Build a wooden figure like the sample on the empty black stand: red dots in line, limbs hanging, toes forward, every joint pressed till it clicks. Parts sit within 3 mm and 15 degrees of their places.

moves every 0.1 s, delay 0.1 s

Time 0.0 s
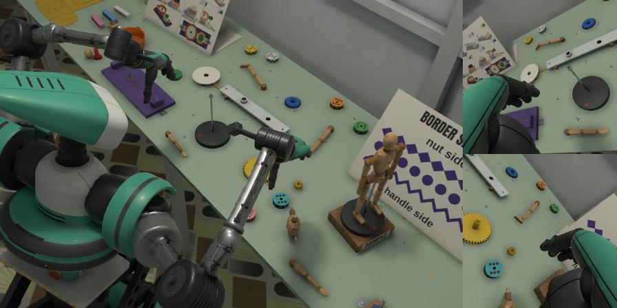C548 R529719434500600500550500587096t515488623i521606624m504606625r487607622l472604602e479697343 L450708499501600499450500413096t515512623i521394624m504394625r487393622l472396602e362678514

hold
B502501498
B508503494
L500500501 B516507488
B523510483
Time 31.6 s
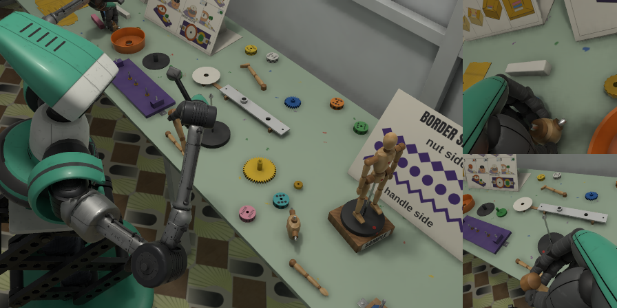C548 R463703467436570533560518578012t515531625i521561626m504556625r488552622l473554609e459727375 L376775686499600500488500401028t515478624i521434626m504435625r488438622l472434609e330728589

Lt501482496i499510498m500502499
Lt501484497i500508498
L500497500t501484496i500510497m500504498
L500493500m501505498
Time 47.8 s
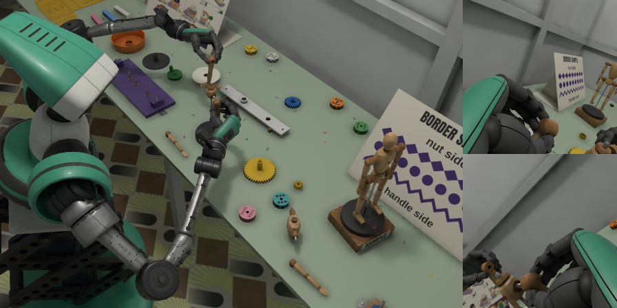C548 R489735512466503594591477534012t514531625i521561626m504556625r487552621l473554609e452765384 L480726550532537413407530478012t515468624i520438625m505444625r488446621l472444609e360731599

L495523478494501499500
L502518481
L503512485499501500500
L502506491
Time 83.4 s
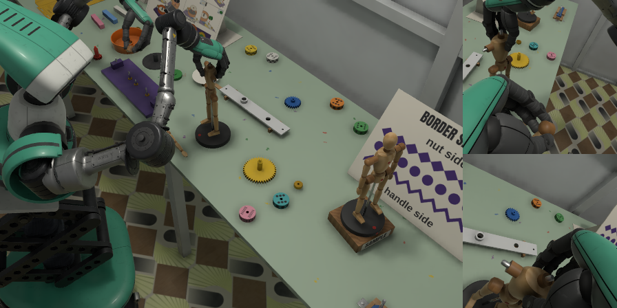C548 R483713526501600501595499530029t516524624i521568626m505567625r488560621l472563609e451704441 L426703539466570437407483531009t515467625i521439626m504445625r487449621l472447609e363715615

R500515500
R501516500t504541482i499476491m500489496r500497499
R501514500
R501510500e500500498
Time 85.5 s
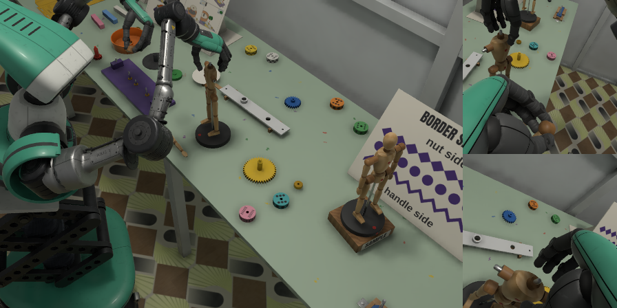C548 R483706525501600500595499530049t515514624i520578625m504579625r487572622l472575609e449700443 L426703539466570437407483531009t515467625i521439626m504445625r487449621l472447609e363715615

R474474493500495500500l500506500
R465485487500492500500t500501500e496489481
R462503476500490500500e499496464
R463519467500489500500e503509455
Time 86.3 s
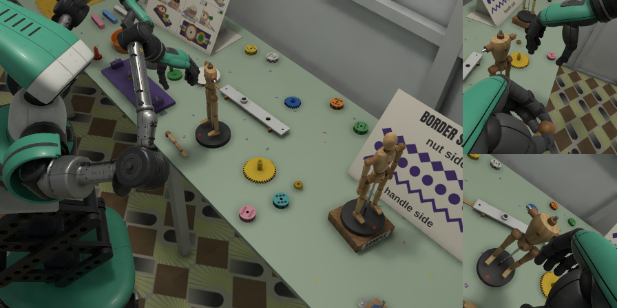C548 R459713508502600500585498553052t515513624i521580626m504580625r487580622l472583609e448702421 L426703539466570437407483531009t515467625i521439626m504445625r487449621l472447609e363715615

R482560503499490501500
R484560515499490501500
R484558524500491501500
R485556529500492500500 Lt501481493
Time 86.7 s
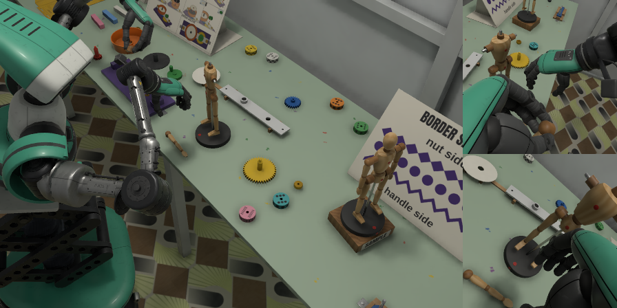C548 R452738510501600500576500565052t515513624i521580626m504580625r487580622l472583609e450716414 L426703539466570437407483531009t515467625i521439626m504445625r487449621l472447609e363715615

R487553531500493500500
R489550529500494500500
R492543522500496500500
R495534515
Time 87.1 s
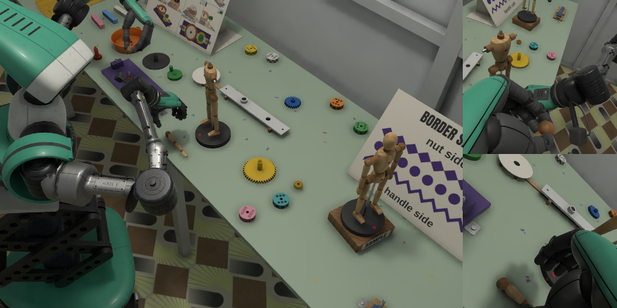C548 R447760523501600499569500572052t515513624i521580626m504580625r487580622l472583609e453726422 L426703539466570437407483531009t514466624i521439626m504445625r487449621l472447609e363715615

R498522507501499499500
R499512502
R500505500
hold
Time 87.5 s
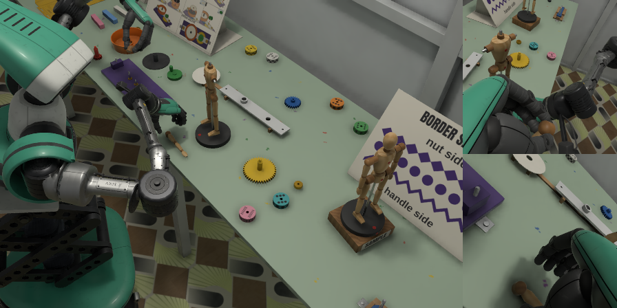C548 R446769526501600500568499573052t515513624i521580626m504580625r487580622l472583609e454731426 L426703539466570437407483531009t514466624i521439626m504445625r487449621l472447609e363715615

hold
hold
R500505499t500506500i500494500m500494500r500495500l500494500
R501512499t500511500i500489500m500489500l500489500 Lt503482494i499517494m501504498
R501518499t500511499i500495499m500498499r500494500l500494500e499505497
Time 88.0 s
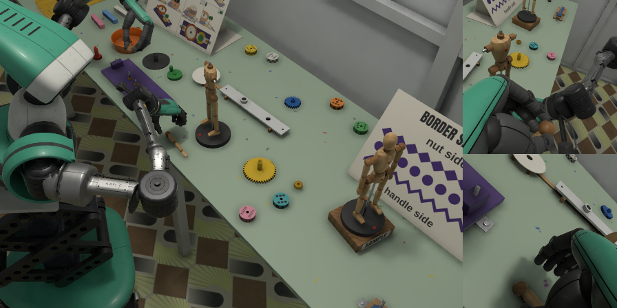C548 R446770526501600500568499573049t515514624i521579626m504579625r487579622l472581609e453732425 L426703539466570437407483531009t514466624i521439626m504445625r487449621l472447609e363715615

R500520499t500499500i500498500m500499500r500498500l500499500
R499515499t500501500i500498500m500497500r500495500l500498500
R500508499t501511498i500492499m500495500
R500503500t500501500i500498500m500499500r500498500l500498500
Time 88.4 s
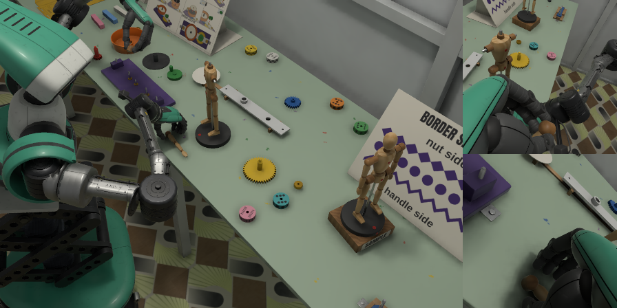C548 R447777525501600500568499573037t515521624i521572626m504573625r487573622l472575609e453735424 L426703539466570437407483531009t515467624i522440626m504445625r487449621l472447609e363715615

Rt500504499i500497499m500498499r500499500
Rt499496501i500502500m500499500
hold
Rt500499501i500500501m500499501r500497500l500497500 L500500500t504481493m500504498
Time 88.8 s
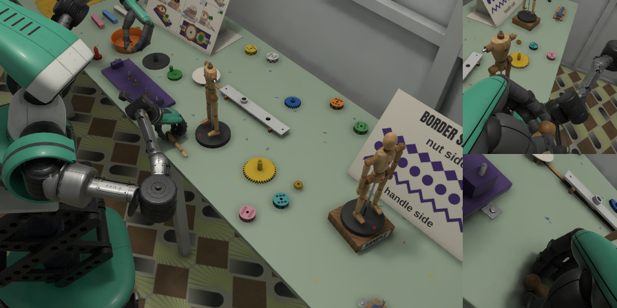C548 R447778525501600500568499573028t515526624i521568625m504570625r487570622l472573609e453735424 L426703539466570437407483531009t515467624i522440626m504445625r487449621l472447609e363715615

Rt500503501i500497501m500496501r500495500l500495500 L504500502498499499500
Ri500496500m500495500r500495500l500495500 L509501504496497497500
Rt500505500i500494500m500494500r500495500l500495500 L517502507492494494500
R500500501t500506500i500494500m500494500r500495500l500495500 L523503510489492492500
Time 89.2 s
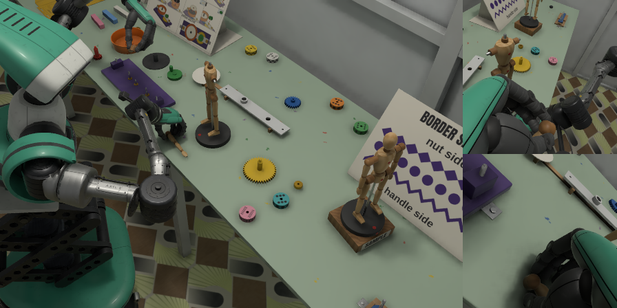C548 R447778525501600500568499573024t515527625i521566625m504565626r487565622l472568609e453735424 L429703540470568433405487529009t516466624i522439626m504445625r487449621l472447609e362716615

Rt500506500i500495500m500494500r500495500l501494500 L528504512486490491500
Rt500506500i500494500m500494500r500495500l501494500 L531504513485489490500
Rt500501499i500499499m500494499r500495500l500494500 L532505513485488489500
Ri500499499m500494499r500495500l500495500 L533505512484488489500
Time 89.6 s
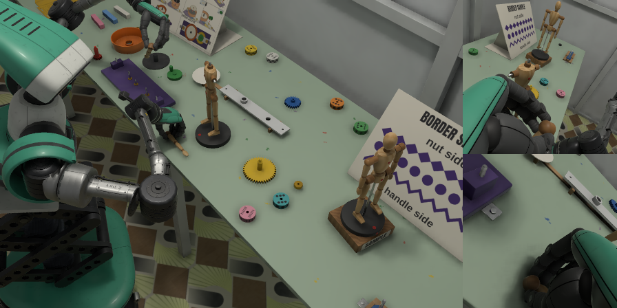C548 R447778526501600500568499573013t515531625i521561626m504558626r487559622l473560609e453735425 L442704544489555417401505516009t516466624i522439626m504445625r487449621l472447609e357721617

Rt500504499i500497499m500499500r500494500l500494500 L532505512484489488500
Rt501513497i499493498m500500499l500496500 L532505512485489488500
Rt502520494i499489497m500499498 L532506512485488489500
R500499500t503523492i499487496m500496498 L533506511484489489500
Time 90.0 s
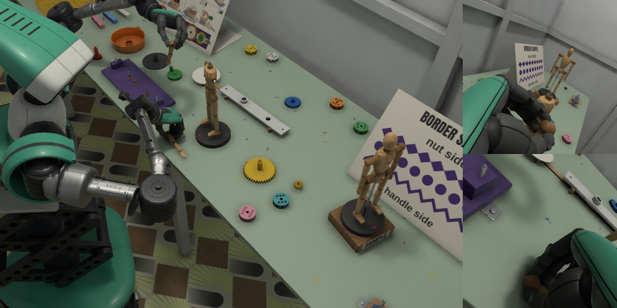C548 R447778526501600500568499573011t514532624i521560626m504556625r487553622l472554609e453735425 L457706548511535407403523497009t516466624i522439626m504445625r487449621l472447609e354726617

R500498500t503518494 L532507510485489489500
R500495500t502517495 L531508508486489489500
R499488500t502516495 L527512501488491491500
R499479499 L522516494491494493500e520536492
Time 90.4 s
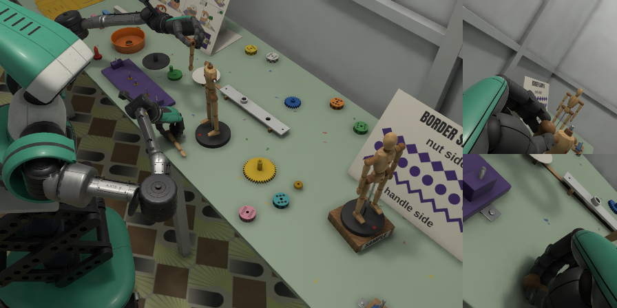C548 R447776526501600500568499573010t514534624i521561626m504556625r487552622l472554609e453735425 L471708552529512405409535477009t516466624i522439626m504445625r487449621l472447609e358734616

R501467498501500501500 L515517487495496496500e516532492
R503457495502501502500 L510517484
R506451487505501503500t503518494e497481482 L505511484499499499500t502482494i498517493
R510449479508501504500t503519494i499486495m500495498e493486468 L502507487
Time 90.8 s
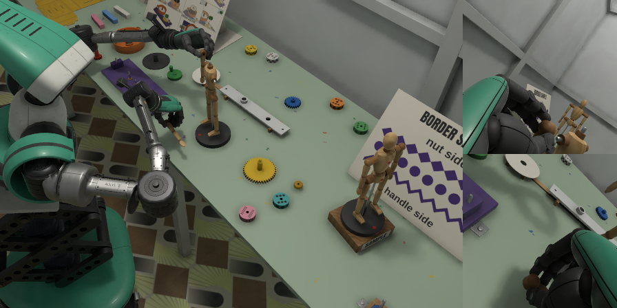C548 R447762524500600502569498573010t514533624i521561626m504556625r487552622l472554609e453730424 L477714547533504406412538470009t516466624i522439626m504445625r487449621l472447609e365746613

R516449470513501506500t503520493i499485495e486494454 L501505492
R521450464518502508500e478500444 Le502505498
R527454461522502510500e470506439
R531458461526502511500e463509442
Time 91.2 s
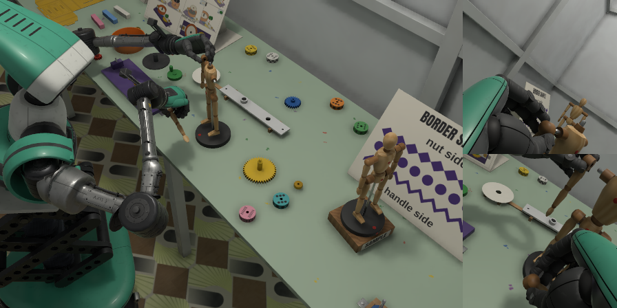C548 R454740512491597524571489570010t514534624i521561626m503556625r487552622l472554609e447726406 L478716544534504406413538470009t516467624i521440626m504446625r487449621l472447609e367748612

R536465463530503513500
R539471467533503514500 Lm500502499
R542476474536504514500
R544477481537504514500
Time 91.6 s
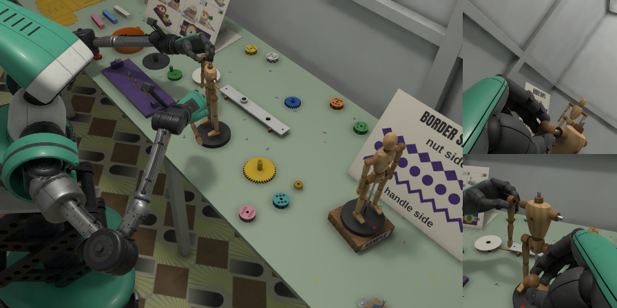C548 R468725499476573564576473559010t514534624i521561626m503556625r487552622l472554609e431731384 L477716544534504406413538470009t516467624i521440626m504446625r487449621l472447609e366748612

R544476489537504514500
R543476497535504513500
R535483506530503511500
R525493513523503508500e513529520
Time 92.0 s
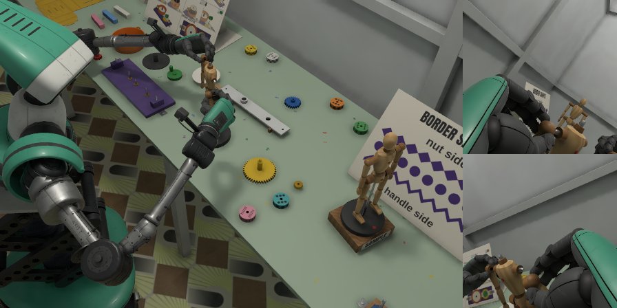C548 R485712496470526592584463538010t514534624i521561626m503556625r487552622l472554609e428739382 L478716544534504406413538470009t516467624i521440626m504446625r487449621l472447609e367748612

R512504518514502505500e510522517
R501512521507501503500e507516513
R496512518e504510509
R496509513e502505506
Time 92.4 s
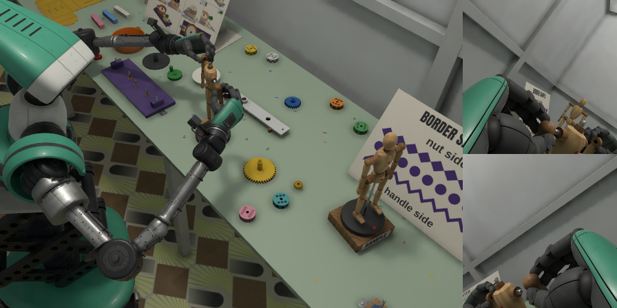C548 R490713504471507595587462530010t514534624i521561626m503556625r487552622l472554609e432749389 L478716544534503406413538470009t516467624i521440626m504446625r487449621l472447609e367748612

R497505507e501502503
R499503503e501501501 Lt501481494
Re501500500
Rt502519493i500484494m501495497
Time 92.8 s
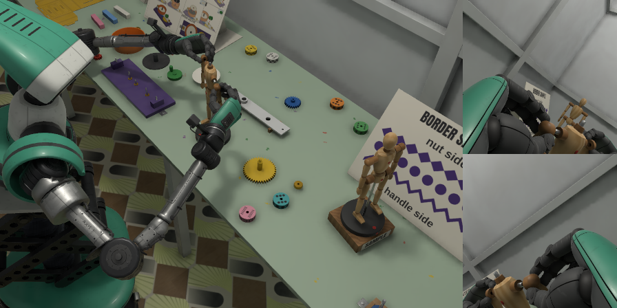C548 R489715507471507595588462530010t514534624i521561626m503556625r487552622l472554609e433750391 L478716544534503406413538470009t515467625i521440626m504446625r487449621l472447609e367748612

hold
hold
hold
R498500504500502506500r501497499 L501500497499502499500
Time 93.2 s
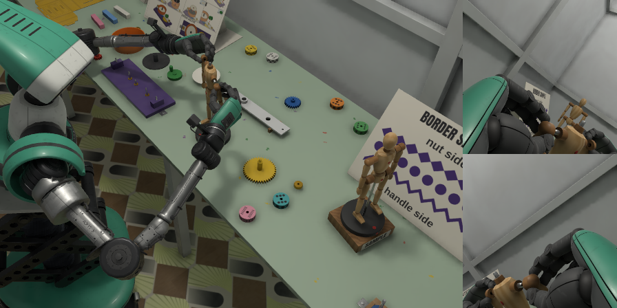C548 R489715506471507595588462530010t514533624i522560626m504556625r487552622l472554609e433750391 L478716544534503406413538470009t515467625i521440626m504446625r487449621l472447609e367748612

R496500507501504511500 L501500496498503498500
R496500507501503509500 L501500494
R497500507501501504500 L502500493500501499500e506507495
R497500508 L503499491
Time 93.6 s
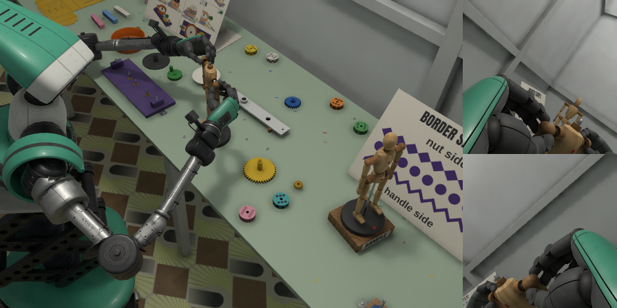C548 R488715510474503596592472526010t514533624i522560626m504556625r488552622l472554609e433744389 L478716542531501405413540472009t515467625i521440626m504446625r487449621l472447609e369752610

R497499508 L503499491
R498500506 L501500494
hold
R499499501
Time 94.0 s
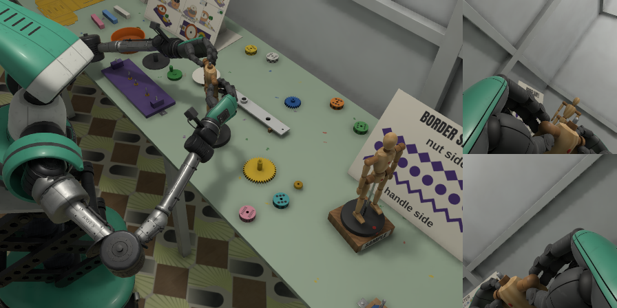C548 R487715512474503596592472526010t514533624i522560626m504556625r488551622l472554609e435743390 L479716539531501405413540472009t515467625i521440626m504445625r487449621l472447609e371752609

hold
Rt503520493m500495498r500498499
hold
Rt503515496i498489496m500497499 Lt502485496i500513496m500501500
Rt501505499i499496499m500499500r500499500 Lt501495499i500505499
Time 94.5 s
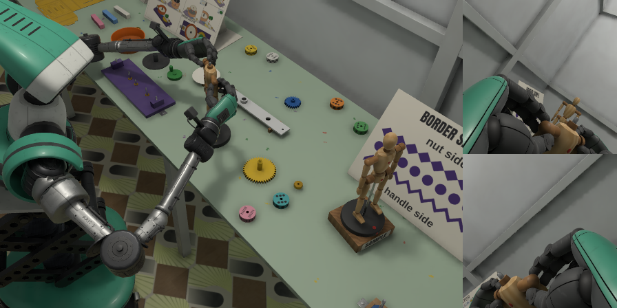C548 R487715512474503596592472526010t514533624i522560626m504556625r488551622l472554609e435742390 L479716539531501405413540472009t515467625i521440626m504445625r487449621l472447609e371752610

Rt500499500i501500500m500501500r500501500 Lt500501500i499500500m500499500r500499500
Ri501501500m500502500r500502500l500502500 Lt500501500i499499500r500498500l500498500
Rt500499500i501502500m500502500r500503500l500503500 Lt500502499i500499499m500498499r500497500l500497500
Rt500498500i500502500m500503500r500503500l500504500 Lt500502499i500498499m500497499r500497500l500497500
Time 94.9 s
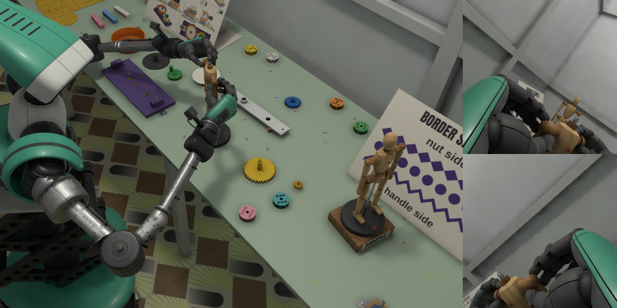C548 R487715512474503596592472526013t514531625i522562626m504557625r488552622l472554609e435742390 L479716539531501405413540472013t515469625i520437627m504444625r487448621l472446609e371752610

Rt500495500i500505500m500507500r500508500l500507500 Lt500505500i500495499m500492500r500493500l500493500
Rt500492499i499507499m500510500r501511500l500510500 Lt500508500i500491499m500488500r500489500l500489500
Rt501495499m500508500r500509500l499513500 Lt500505500i500494500l498487500
Rt501498500m500505500r500510500l500509500 Li500498500m500495500r500490501l500490500
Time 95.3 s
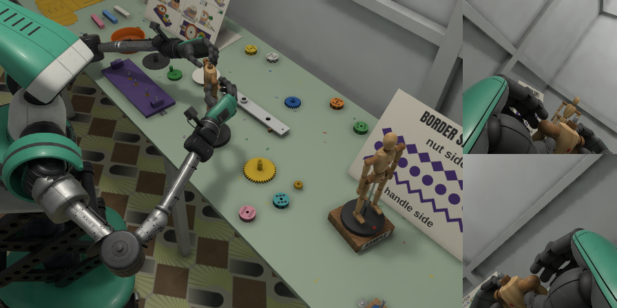C548 R487715512474503596592472526024t514526625i522567626m504564625r488560621l472562609e435742390 L479716539531501405413540472024t515474624i521432625m504436625r487440621l472438609e371752610

Rl501505500 Li500501500
Rl501502500
R500500499i500499500
R500500497 L499499503
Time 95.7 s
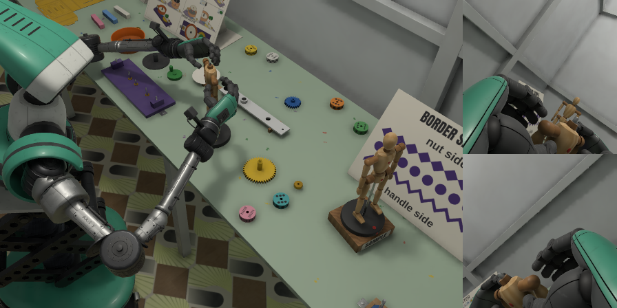C548 R487715512474503596592472526030t515524624i521570625m504569625r488570621l473571609e435742390 L479716539531501405413540472030t515476624i521430625m504431625r487431622l472428609e371752610

R501499493499500500500 L498499506501500500500
R501496490497500499500 L496497509504500501500
R501494488495500498500 L494495511506499502500
R499494490495500498500 L495495509506499502500
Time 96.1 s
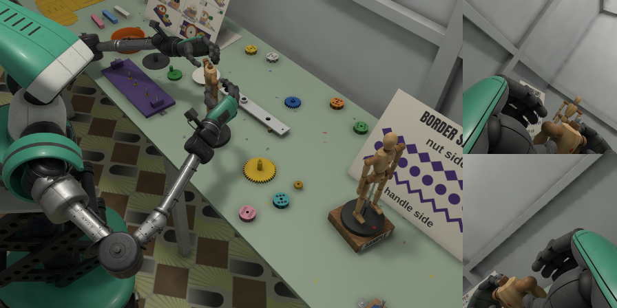C548 R488715510474505596592472527030t515524624i521569625m504569625r488570621l473572609e433742388 L478716542531504405412540473030t515476624i521430625m504431625r487431622l472428609e369751611

R499496494496500499500 L497497505504500501500
R500498498 L499499502
hold
hold
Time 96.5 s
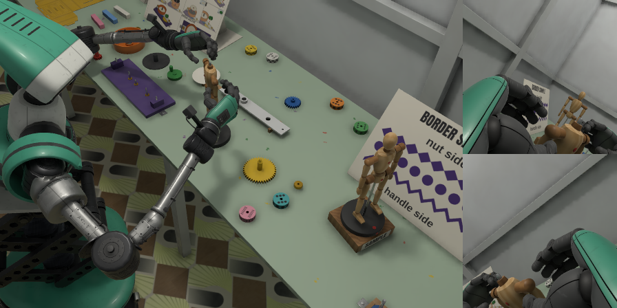C548 R487713507474511596592472528030t515524624i521569625m504569625r488570621l473572609e432738386 L477715544531510406412540475030t515476624i521430625m504431625r487431622l472428609e367746613

hold
R499499501t500503500i500497500m500498500r500498500l500498500 L500499498t500497500i500502500m500502500r500504500l500503500
R499500502t500506500i500495500m500495500r500495500l500495500 L500500497t500495500i500504500m500504500r500506500l500505500
R499500503i500495500 L500500497t500495500i500504500r500506500l500505500
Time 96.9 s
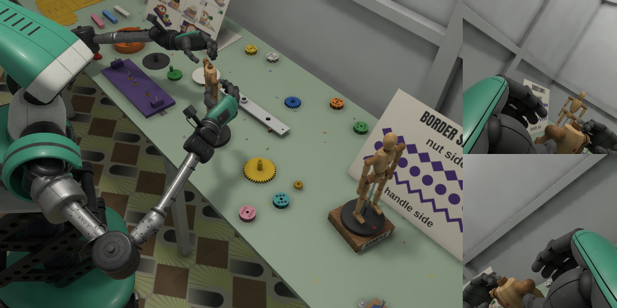C548 R487713507474511596592472528025t515527625i521566625m504567625r488568621l473570609e432738386 L477715544531510406412540475026t515473624i521432625m504433625r487434622l472431609e367746613

Rt500505500i500495500m500495500r500495500l500495500 L500500498t500496500i500504500m500504500r500506500l500505500
R499499502t500504500i500495500m500495500r500495500l500495500 L501499498t500496500i500504500m500504500r500506500l500505500
R498499502t500504500i500495500m500495500r500495500l500494500 L501499498t500496500i500504500m500504500r500506500l500505500
R498499502t500505500i500495500m500495500r500495500l500494500 L500500498t500496500i500505500m500504500r500506500l500505500
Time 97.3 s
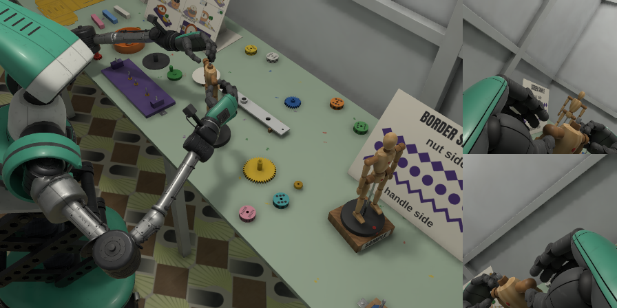C548 R487713508474511596592472528012t515533625i521560625m504561625r488562622l472563609e433737387 L477715543531510406412540475015t515468624i521437625m504438625r487442622l472438609e368746613

R499500502t500505500i500495500m500495500r500495500l500494500 L500500498t500496500i500505500m500504500r500506500l501505500
R499500504t500505500i500495500m500495500r500495500l500494500 L501500496t500496500i500505500m500504500r500506499l501505500
R498500505t500505500i500494500m500495500r500495500l500494500 L501499494t500496500i500505500m500504500l500505500
R497499507t500505500i500495500m500495500r500495500 L501499493t500496500i500505500m500504500l500505500
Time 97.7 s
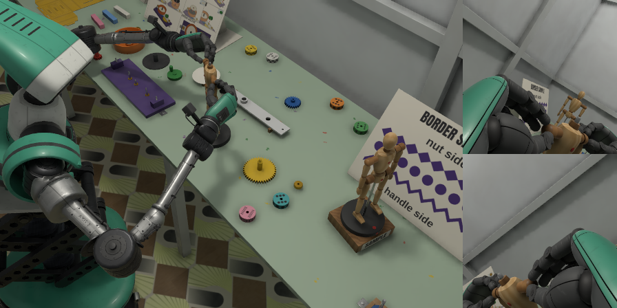C548 R487713509474511596592472528002t515538625i521555626m504555625r488556622l472556610e433737387 L478715542531510406412540475006t515464624i521443625m504442625r487448622l473443609e368745612

R495499509t500502499i499499499m500501500r500494500l500496500 L501500492501500500500t500496499i500502499m501500500r500499500l500502500
R494499510t500508497i499497498m500500499r500495500 L501500490t501492497i500502498m501500499
L501501491t501491497i500502499
R495500504 L499501496t501492498m500502499
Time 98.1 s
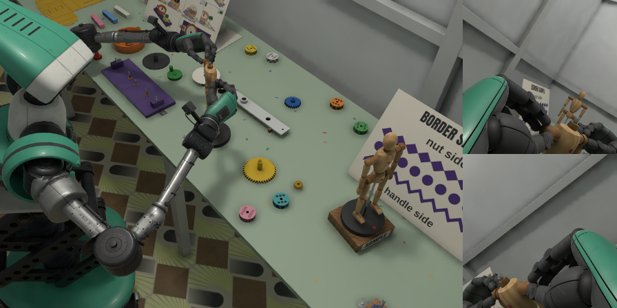C548 R487713510475511596592472527000t515539624i521553625m504554624r488549622l472551610e434735387 L478714541532511406412540475008t515465625i521443625m504441625r487448621l473446609e369744613

R497500499 L498501502t501490497i500504499
R500500494 L497501508
R502500489 L496501512t500493498i499505498m500504499
R503500490t501505498i500496498m500499500r500502500l500502500 L496500510t500498499
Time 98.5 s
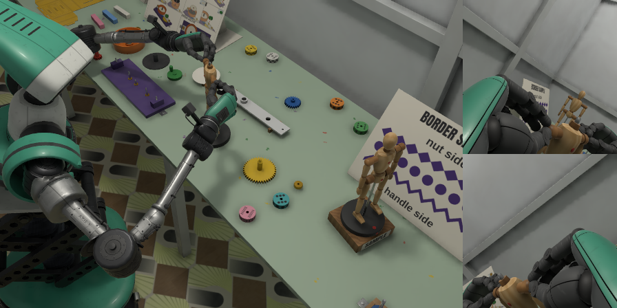C548 R487713508474511596592472528000t515543623i521553625m504554624r488549622l472551610e433737387 L477715543532511406412540475000t516458622i521446625m504443625r487448621l472446609e368745613

Rt501506498i500495498m500499500 L498499505499500500500t500498500
Rt501507497m500499500 Lt500504502i501499501m500501501r500501500l500501500
R500500500t501507497i499494498m500499500 Lt500501502i501502501m500504501
Rt501508497i499493498m500499500 Lt500499502
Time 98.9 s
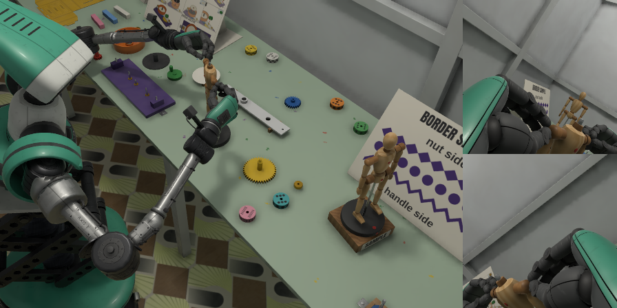C548 R488713506474511596592472528000t515544623i521553625m504553624r488551622l472553610e432738386 L477715545531510406412540475000t515460624i521446625m504446626r487449621l472447609e367746613

Rt502509497m500498500 Lt500498500m500501500
R500499499t501505498i500495498m501500500r500501500 L500499501t501494498i499503499m500501499
R501497494t501496501i500504500m500508501r499509501l499508501 L499498505t500503499i500495500m500493500r499492502l498492502
R501495488499500500500t500478502i501517501m500520502r499521502l498520502 L496495511501500500500t500520501i501482501m500482501r500480502l498481502
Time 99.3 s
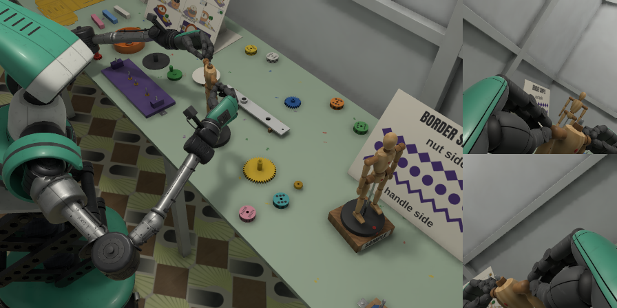C548 R488713506474511596592472528000t515544623i521553625m504553624r488551622l472553610e432739386 L477715545531510406412540475000t515458624i521447625m504447625r487449621l472447609e367746613

R498492482495498499500t500467502i501527501m500523501r500530500l500528500 L489491515505502502500t500531501i501472501m500472501r500471500l500473500
R491489479490495497500t500472501i499521500m500522500l501519499 L482489514510504504500t500527500i499478500m500479500r501479499l501479499
R481489479483490495500i499516499m500514499r501512498l501513498 L472487507517508506500i499486499m500486499l501486498
R470490482476486493500r500505499l501507499e496479494 L464488497524511509500r500494499l501493499
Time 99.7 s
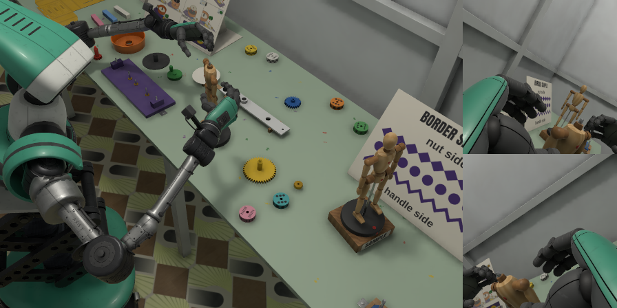C548 R485710498470521593590473535052t515512625i521578626m504580626r487582622l471581610e429736383 L471712551527521406409538483052t515487625i521420626m504420626r487420622l471419610e362742615

R462492486470484491500l501505499 L459490490530513511500l501496499
R457493489467483488500i500501500 L456492485534515511500
R455495491467482486500 L455493482536515510500e516476499
R455495491468482485500 L456494480536515509500e524474496
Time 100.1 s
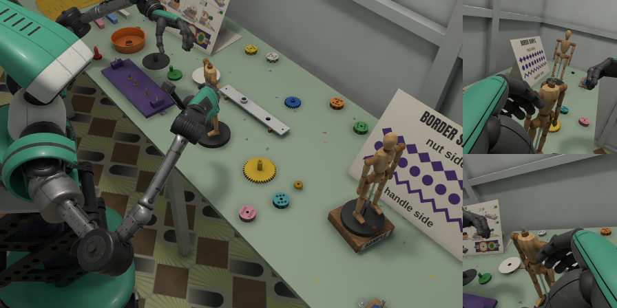C548 R468709491458563566575483564060t515509625i521584626m504584625r487585621l472587609e429728382 L453710547504563423404525515060t515491624i521416626m504416625r487416622l472413609e360731616

R454495492469482483500 L456495479536516508500e530474493
R455496493470482483500 L457495480535515506500e532473490
R462497494475485485500 L464496483529513504500e526475490
R471498496482488488500 L473497487522510503500
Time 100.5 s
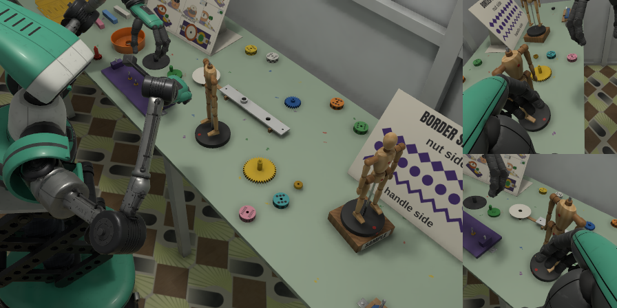C548 R450709486466592521555502584060t515509625i521584626m504584625r487585621l472587609e436719390 L434709541485592464409501541060t515491624i521416626m504416625r487416622l472413609e371720614

R482499498490492493500 L484498491513506502500
R492500500495496497500 L492499495506503501500
hold
R499499501
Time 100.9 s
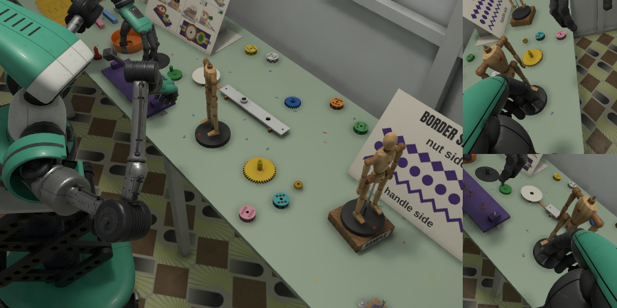C548 R444709484473596505547509588060t515509625i521584626m504584625r487585621l472587609e439714394 L428709539481596481412491547060t515491624i521416626m504416625r487416622l472413609e376714611

hold
hold
B500500501
B498493508
R500500500 B495480520
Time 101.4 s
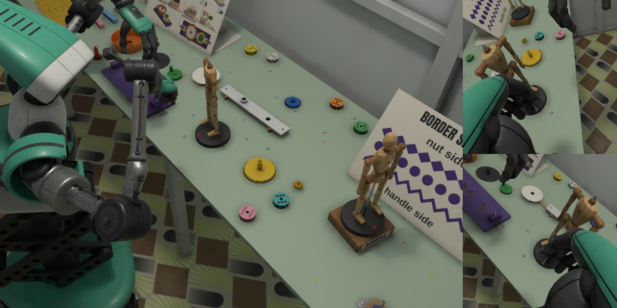C548 R444709485473596504547509588060t515509625i521584626m504584625r487585621l472587609e440714394 L427709540481596481412492546060t515491624i521416626m504416625r487416622l472413609e375714610

B492468533
B491460540
B490458542
B491463539
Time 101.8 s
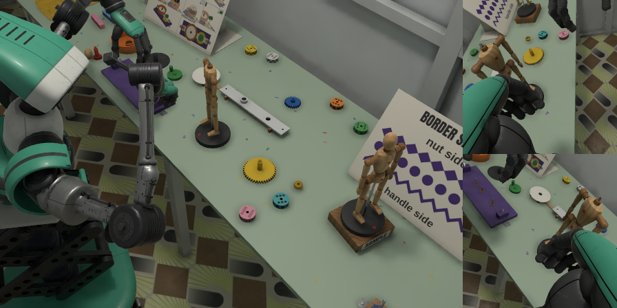C548 R445709479473596502537509593060t515509625i521584626m504584625r487585621l472587609e450714390 L422709532483596479407491536060t515491624i521416626m504416625r487416622l472413609e362714597

B493472529
B497485516
hold
hold
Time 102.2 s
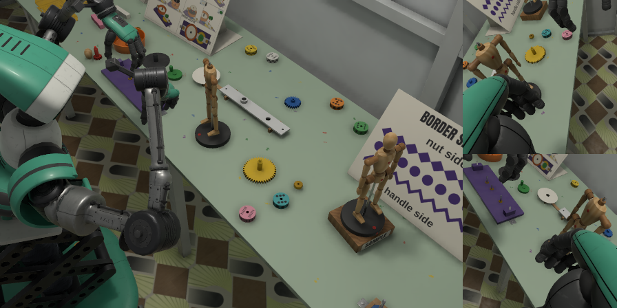C548 R445709477473596501531508595060t515509625i521584626m504584625r487585621l472587609e456714388 L420709528484596479405491531060t515491624i521416626m504416625r487416622l472413609e356714591

hold
hold
hold
hold
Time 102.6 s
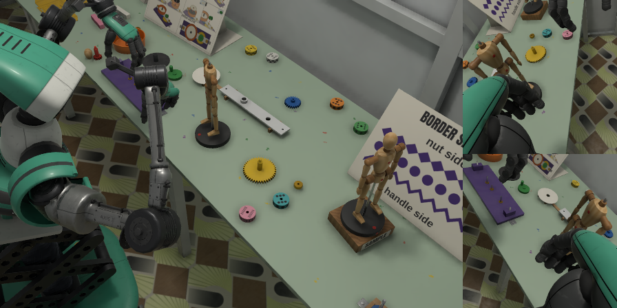C548 R445709477473596500531509595060t515509625i521584626m504584625r487585621l472587609e456714388 L419709529484596478405491531060t515491624i521416626m504416625r487416622l472413609e356714591

hold
hold
hold
L495502506500498500500t500501500i500499500m500499500r500499500l500499500
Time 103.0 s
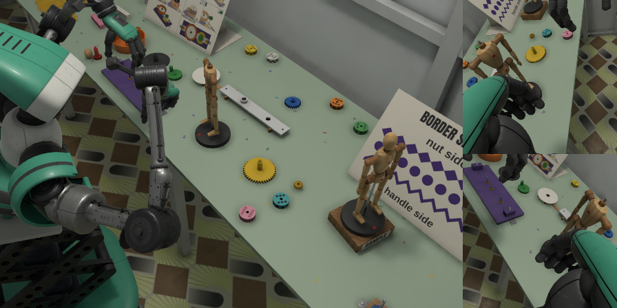C548 R445709478473596500531509595060t515509625i521584626m504584625r487585621l472587609e456714388 L419709529484596478405491531060t515491624i521416626m504416625r487416622l472413609e356714591

L489506515500495500500t500502500i500498500m500498500r500498500l500498500
L481511528500492499500
L474514538501489499500
L468517546501485500500
